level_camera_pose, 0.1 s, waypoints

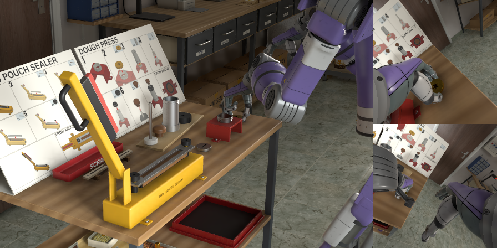R 322 563 1987, 0 100 0, -82 0 57, 96, tips 15 -12 123, 21 106 124, 4 106 125, -13 107 122. L 176 723 1929, 0 100 1, 82 0 -57, 38, tips 15 -22 124, 24 -74 125, 6 -75 124, -10 -41 64. Base. Camera 737, 0 36 93, 100 -1 0
R580641747500600500418500557096t500500500i500500500m500500500r500500500 L544681732500600501582500443038t500500500i500500500m500500500r500500500 B500500500

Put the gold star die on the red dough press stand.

L544679732500600500582500443023t504460485i497523494m499521493r500500495
